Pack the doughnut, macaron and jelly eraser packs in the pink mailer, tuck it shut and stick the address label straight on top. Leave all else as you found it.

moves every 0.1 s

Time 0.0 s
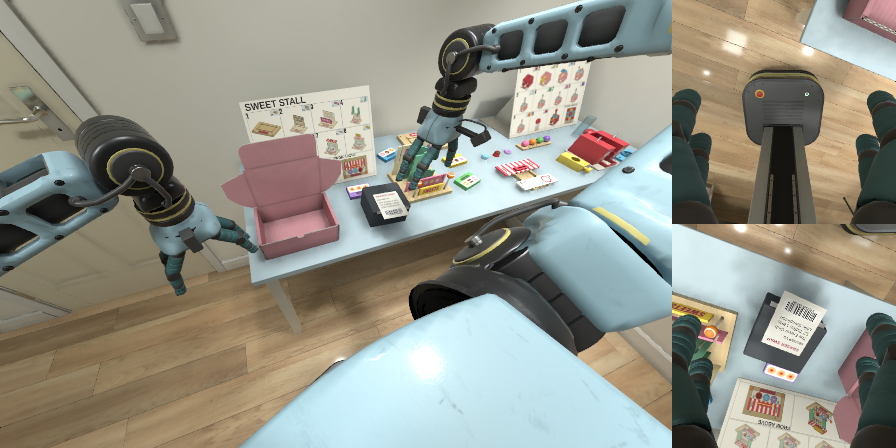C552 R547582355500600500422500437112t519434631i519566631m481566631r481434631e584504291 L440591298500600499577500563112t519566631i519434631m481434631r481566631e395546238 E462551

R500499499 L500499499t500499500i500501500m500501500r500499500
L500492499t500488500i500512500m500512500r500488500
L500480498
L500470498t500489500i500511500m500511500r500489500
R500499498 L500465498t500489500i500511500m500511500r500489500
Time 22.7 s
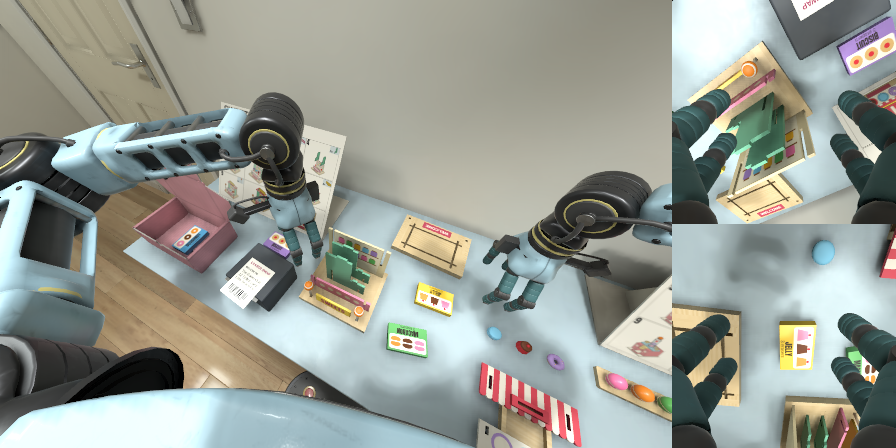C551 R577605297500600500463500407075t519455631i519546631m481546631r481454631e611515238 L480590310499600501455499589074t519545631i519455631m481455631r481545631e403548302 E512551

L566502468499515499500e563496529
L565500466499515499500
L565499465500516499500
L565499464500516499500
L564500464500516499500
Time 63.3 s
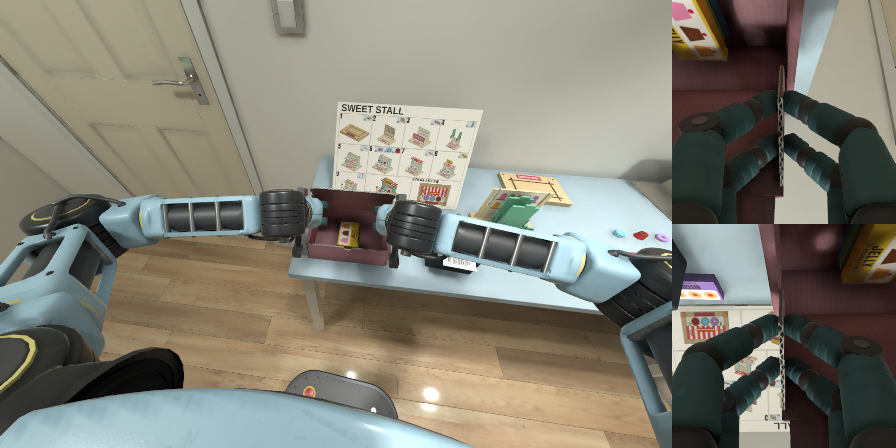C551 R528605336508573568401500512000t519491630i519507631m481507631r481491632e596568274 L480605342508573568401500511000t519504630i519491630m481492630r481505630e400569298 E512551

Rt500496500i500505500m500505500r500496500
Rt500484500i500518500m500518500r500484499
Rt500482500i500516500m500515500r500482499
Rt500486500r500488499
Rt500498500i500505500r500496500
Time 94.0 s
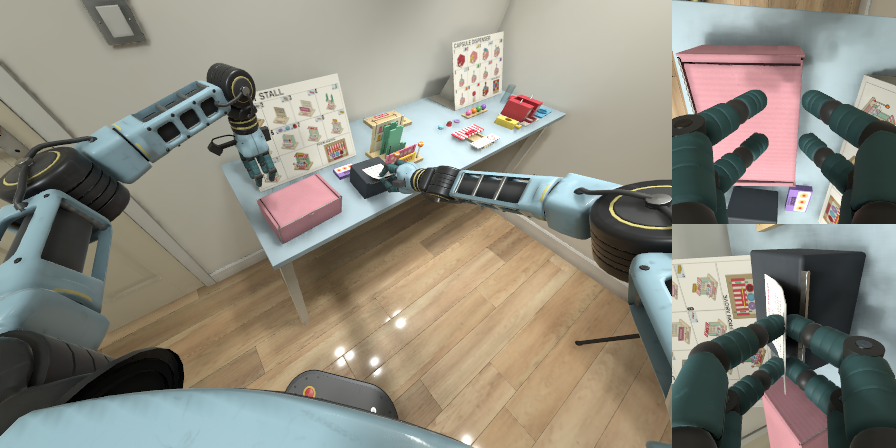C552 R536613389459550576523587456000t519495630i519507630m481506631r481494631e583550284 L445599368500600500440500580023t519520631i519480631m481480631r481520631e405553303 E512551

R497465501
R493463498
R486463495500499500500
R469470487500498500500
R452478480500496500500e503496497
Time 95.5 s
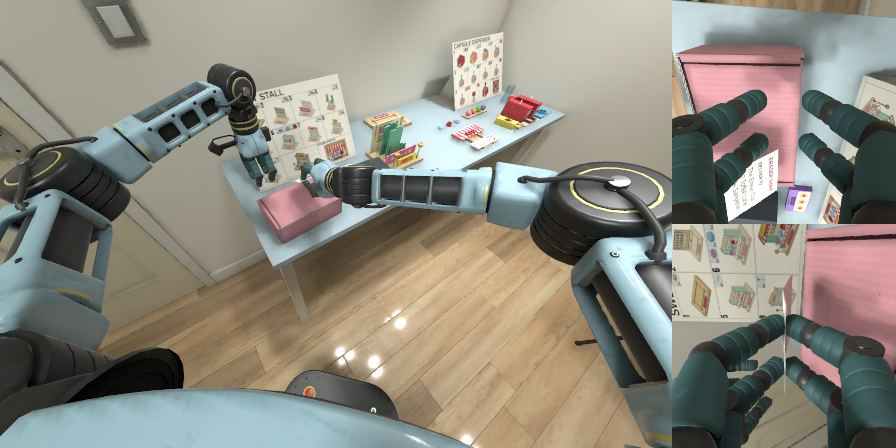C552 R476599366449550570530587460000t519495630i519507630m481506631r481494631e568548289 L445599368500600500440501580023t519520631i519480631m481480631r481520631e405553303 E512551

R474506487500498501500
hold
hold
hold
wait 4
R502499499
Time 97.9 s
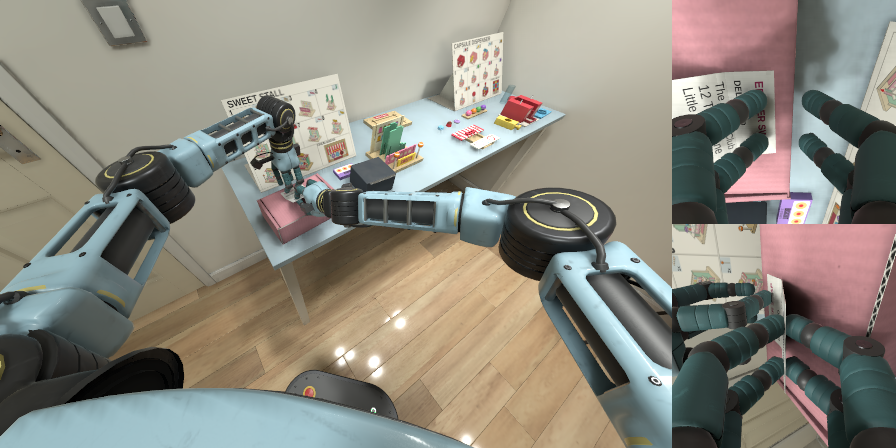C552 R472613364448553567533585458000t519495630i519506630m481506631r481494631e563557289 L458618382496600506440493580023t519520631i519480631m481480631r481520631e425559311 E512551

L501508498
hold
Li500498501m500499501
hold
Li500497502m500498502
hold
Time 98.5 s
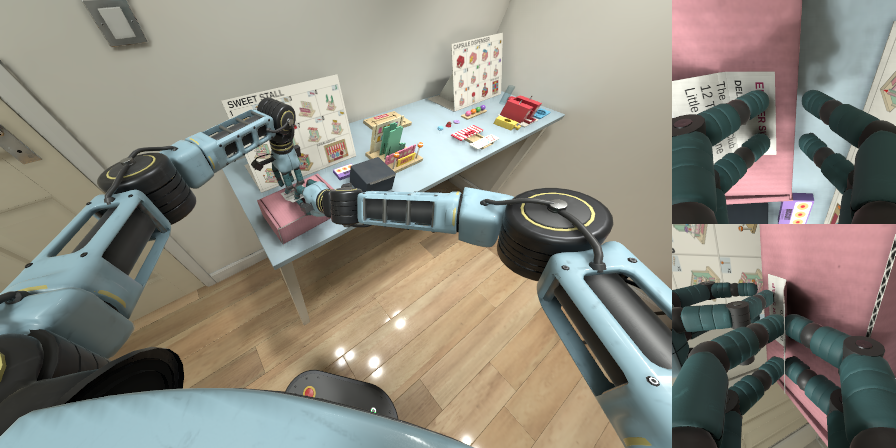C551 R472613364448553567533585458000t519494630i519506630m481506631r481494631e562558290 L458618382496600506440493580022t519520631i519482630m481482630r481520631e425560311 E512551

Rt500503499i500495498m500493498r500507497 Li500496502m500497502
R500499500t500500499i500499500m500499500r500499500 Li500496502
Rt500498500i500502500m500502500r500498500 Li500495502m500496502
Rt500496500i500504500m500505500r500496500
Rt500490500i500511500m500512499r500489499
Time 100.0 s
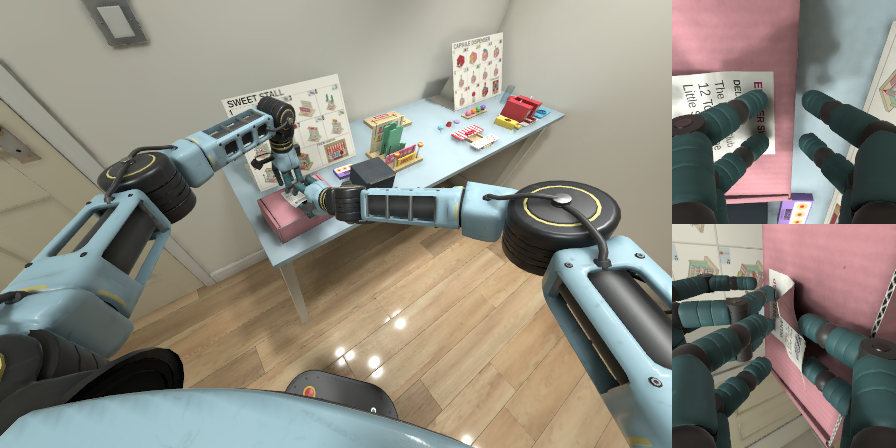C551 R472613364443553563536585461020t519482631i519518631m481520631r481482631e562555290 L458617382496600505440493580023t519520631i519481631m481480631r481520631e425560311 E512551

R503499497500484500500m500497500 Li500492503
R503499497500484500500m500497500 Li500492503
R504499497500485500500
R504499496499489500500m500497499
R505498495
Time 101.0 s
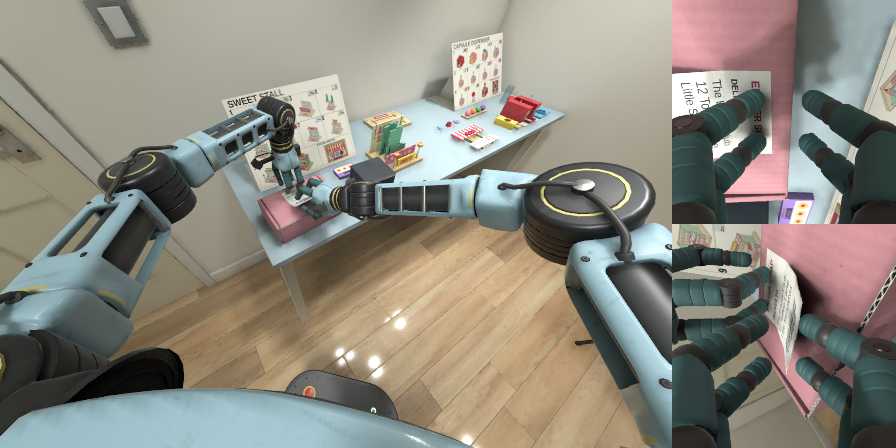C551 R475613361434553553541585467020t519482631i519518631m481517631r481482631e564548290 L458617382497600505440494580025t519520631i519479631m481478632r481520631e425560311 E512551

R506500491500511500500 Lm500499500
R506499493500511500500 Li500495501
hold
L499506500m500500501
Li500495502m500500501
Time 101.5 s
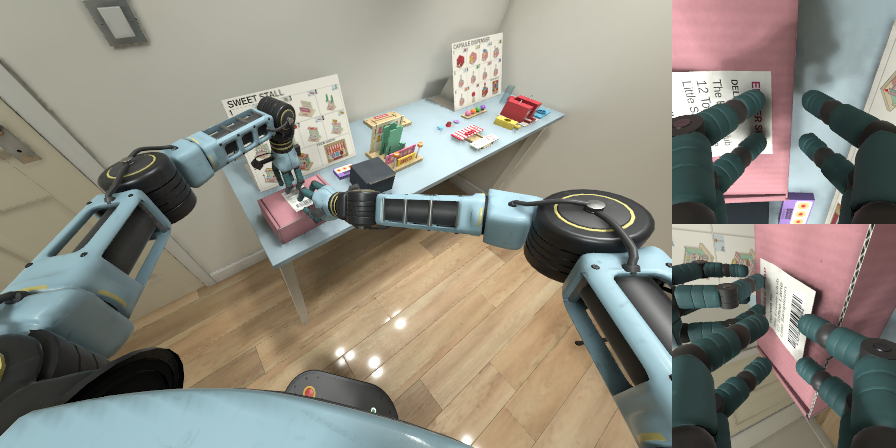C551 R476613359440553560538585463020t519482631i519518631m481517631r481482631e571557289 L458617382497600505440494580024t519520631i519479631m481479631r481520631e425560312 E512551

hold
hold
Lm500501500
hold
R500501501 Li500496502
Lm500502500
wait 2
R510497500499503499500t500493500i500507500m500508500r500493500 L500498497m500502500
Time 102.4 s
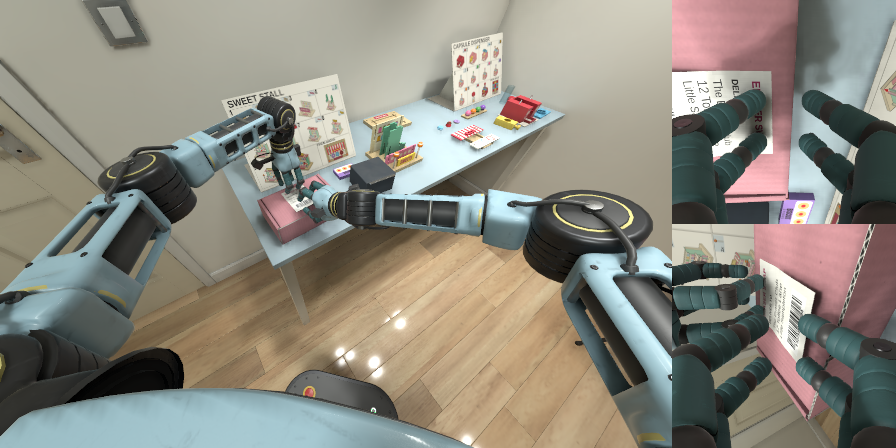C551 R476613359440553560538585463020t519482631i519518631m481517631r481482631e570557289 L458617382496600505440494580024t519520631i519480631m481479631r481520631e425560312 E512551

R522494500498507499500t500485500i500515500m500516500r500485500 L502491493
R538489502497511497500 L507490483500500500500
R549485505495512496500i500510500m500510500r500490500 L513492472499501499500i500499500
R552482514492509493500t500497500 L516497464498501499500i500503499m500499500
R551481524489506492500e498447497 L516503464498501498500i500504498
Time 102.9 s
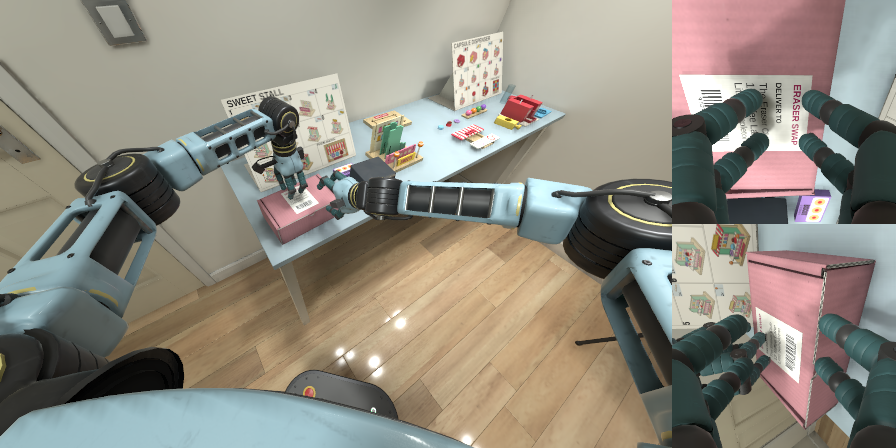C551 R494608362452561563537579451049t519467631i519532631m481532631r481468631e579551286 L463615373497600505441494580026t519520631i519478632m481480631r481520631e418559309 E512551

R549479534488503491500e490452498 L511509474
R546477537488502491500e491477500 L506513486498500499500
R539478532489501492500e494499502 L502510495
R530484522491500494500e495507503 L502505498
R519491512494499497500 L502499499
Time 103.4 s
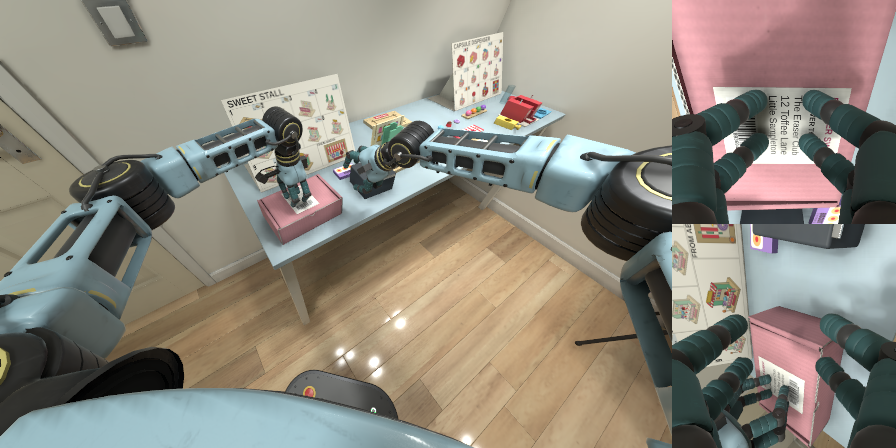C551 R511601375461575553544566439050t519467631i519533631m481533631r481467631e577541286 L465618368498600503441496580024t519521631i519481631m481480631r481520631e416561308 E512551

L504494501
L509494505
L514496508
L513502507
L509507505
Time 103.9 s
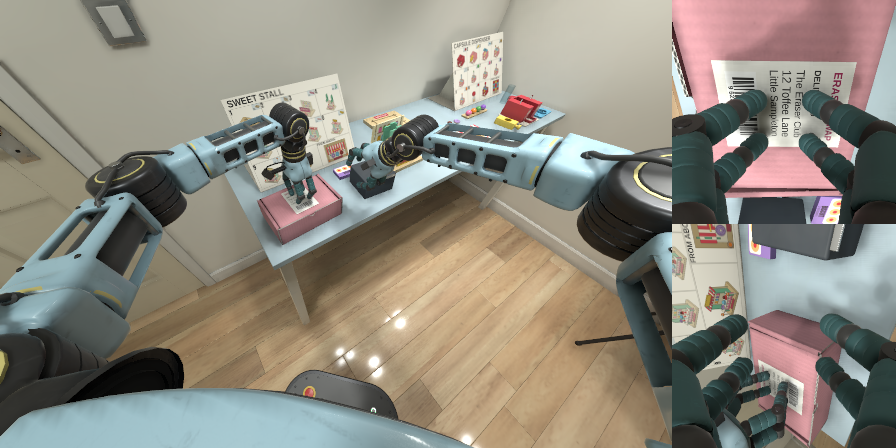C552 R512600376462576552545565438050t519467631i519533631m481533631r481467631e576541286 L469618371498600502441497581024t519520631i519480631m481480631r481520631e420561309 E512551

L504507502
hold
L501499498
L502494497
L506494491
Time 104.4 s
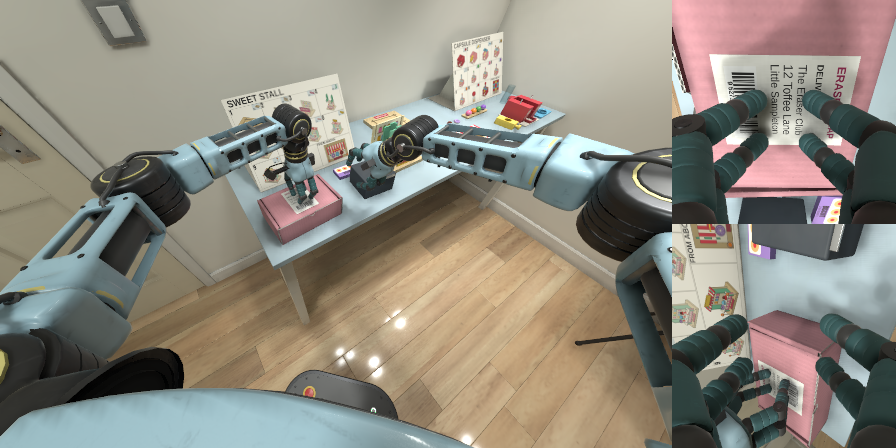C552 R512601376462576552545565438050t519467631i519533631m481533631r481467631e576542286 L470618371498600503441497580024t519520631i519480631m481480631r481520631e422561310 E512551

L509496486
L508503486
L505508491
L503508496
L501504498
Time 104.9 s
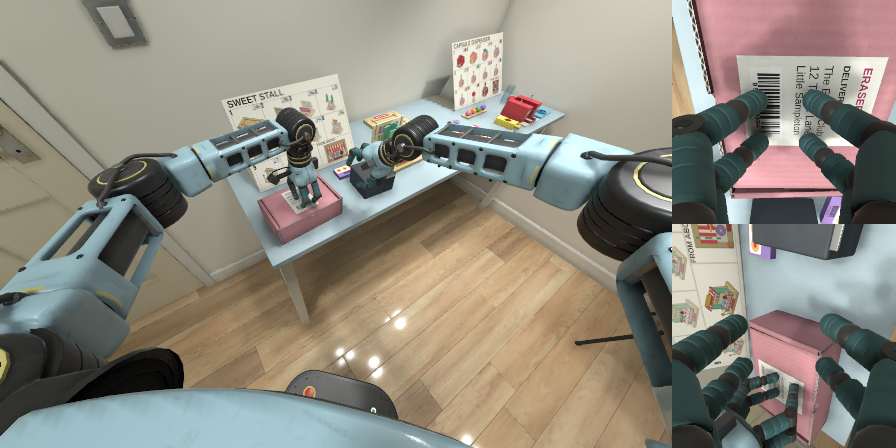C551 R512600376462576552545565438050t519467631i519533631m481533631r481467631e576542286 L472618368498600503441496580024t519521631i519481631m481480631r481520631e421562310 E512551

L500499498
L498494497
L492494493t500499500
L486496489
L487502489
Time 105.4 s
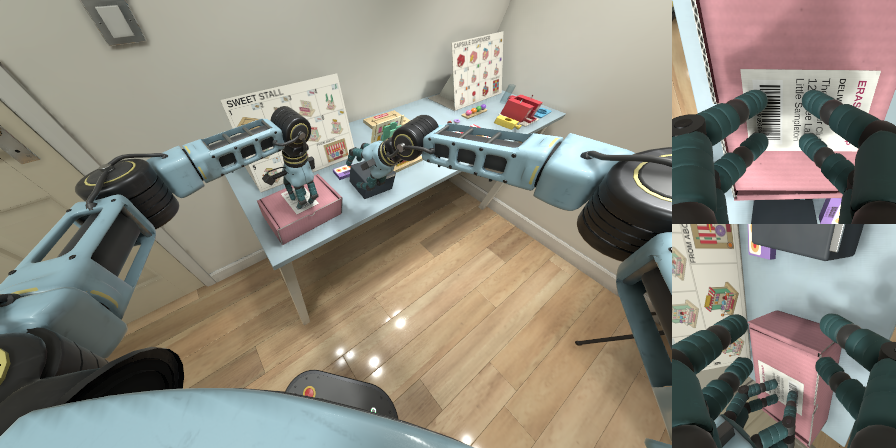C552 R512600376462576552545565438050t519467631i519533631m481533631r481467631e576541286 L469617365498600503441496580023t519520631i519481631m481480631r481520631e417561308 E512551

L491507492
L496507496
L500505498
hold
L500504499
Li500499501
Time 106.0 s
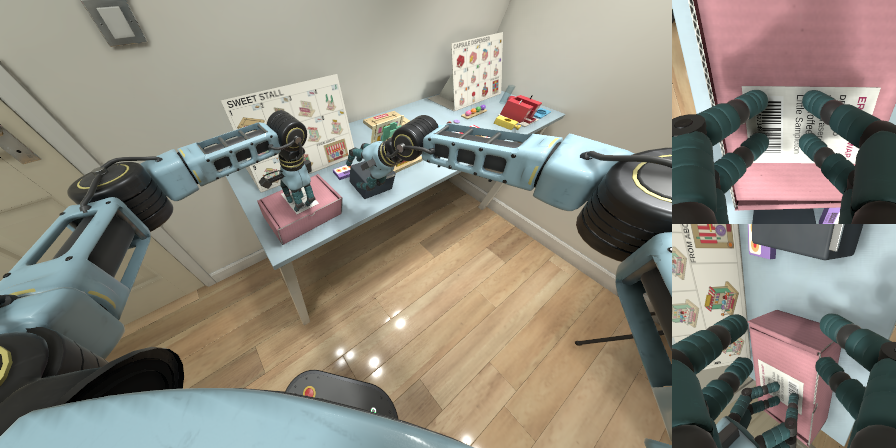C551 R512600376462576552545565438050t519467631i519533631m481533631r481467631e576542286 L468618364498600503441496581023t519520631i519481631m481480631r481520631e415562308 E512551

Li500498501
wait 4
R500499499 Li500497501
hold
hold
hold
L500493499t500513500i500483500m500485500r500515500
L498481497t500516500i500479500m500482500r500518500
L491467492r500515500
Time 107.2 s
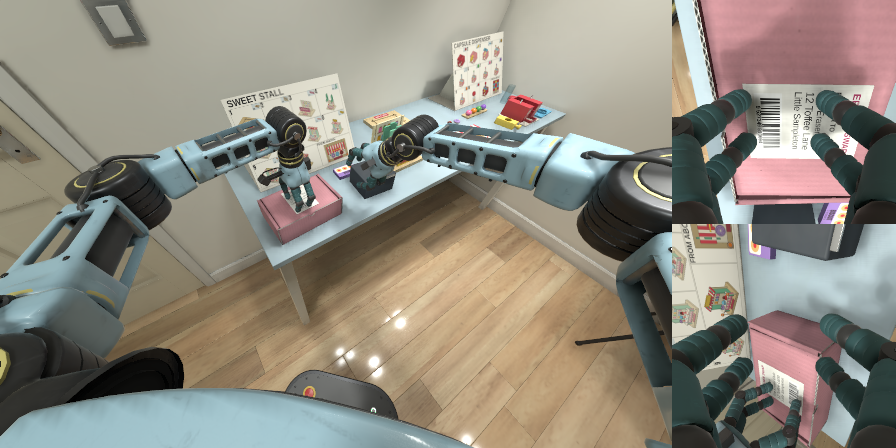C552 R512600376462576552545565438050t519467631i519533631m481533631r481467631e576541285 L467615364498600503441497581050t519532631i519466631m481468631r481532631e415561307 E512551

L482458485t500504500i500495500m500495500r500505500
L472458478i500502500m500501500r500499500
L465462474t500498500i500504500
L461466471
L461468471i500502500
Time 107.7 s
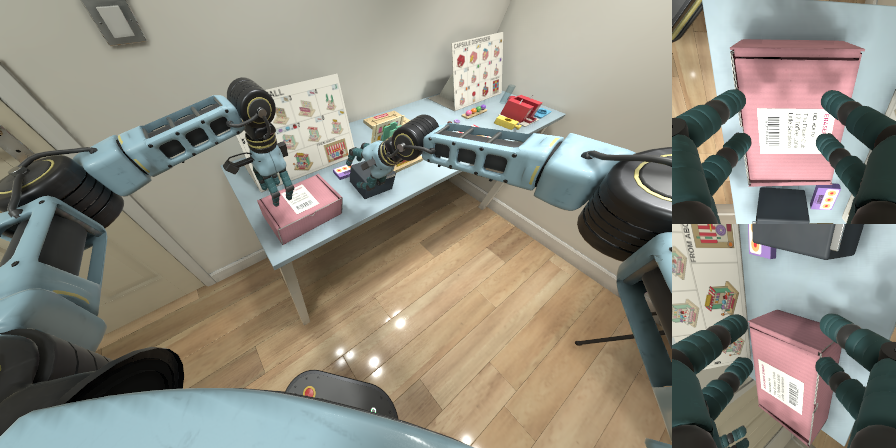C552 R512600376462576552545565438050t519467631i519533631m481533631r481467631e576541286 L455599354498600504441496580052t519533631i519466631m481466631r481534631e402555301 E512551

L465472474
L472477479
L483486486
hold
hold
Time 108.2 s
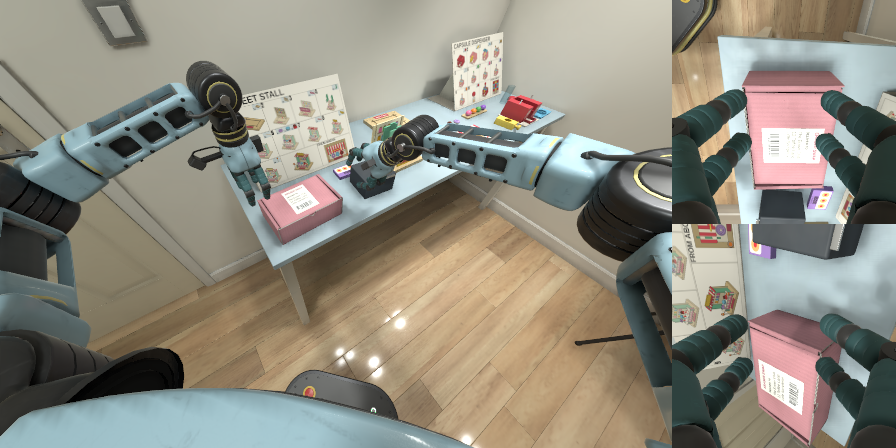C551 R512600376462576552545565438050t519467631i519533631m481533631r481467631e577542286 L446592348498600503441497581051t519533631i519466631m481466631r481533631e393553294 E512551

hold
hold
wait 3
L502499499
hold
hold
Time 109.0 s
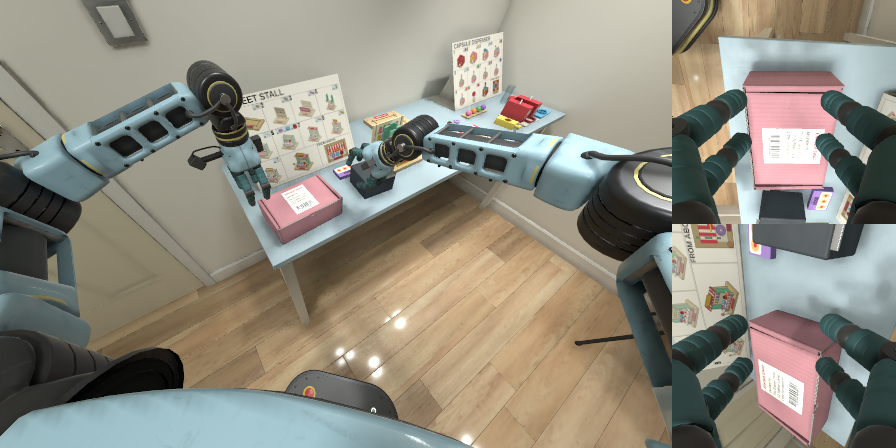C552 R512600376462576552545565438050t519467631i519533631m481533631r481467631e576542286 L446592348498600503441497581051t519533631i519466631m481466631r481533631e393553294 E512551

hold
hold
hold
hold
hold
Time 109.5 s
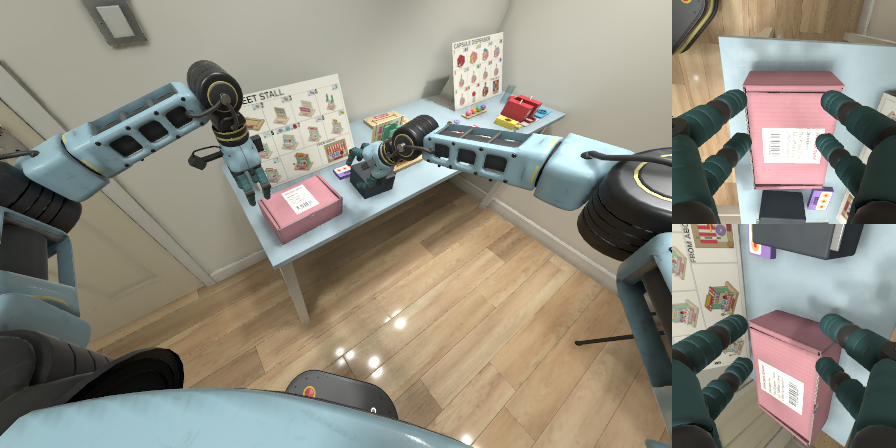C552 R512600376462576552545565438050t519467631i519533631m481533631r481467631e576542286 L446592348498600503441497581051t519533631i519466631m481466631r481533631e393553294 E512551

hold
hold
hold
hold
hold
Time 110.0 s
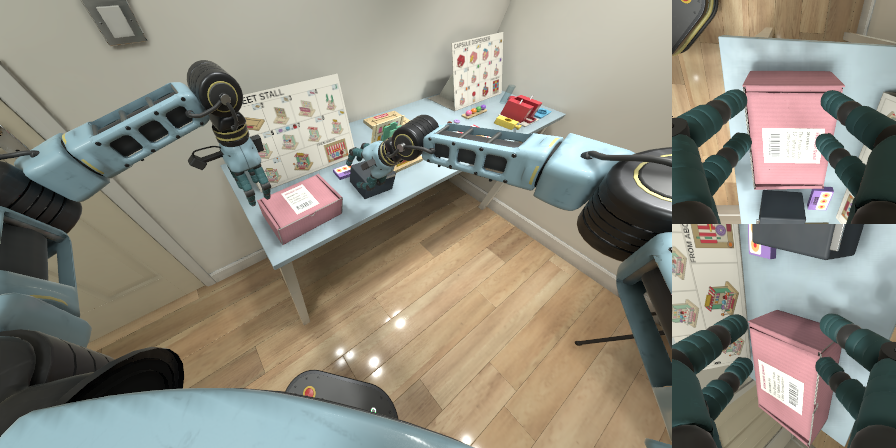C552 R512600376462576552545565438050t519467631i519533631m481533631r481467631e576542286 L446592348498600503441497581051t519533631i519466631m481466631r481533631e393553294 E512551

done
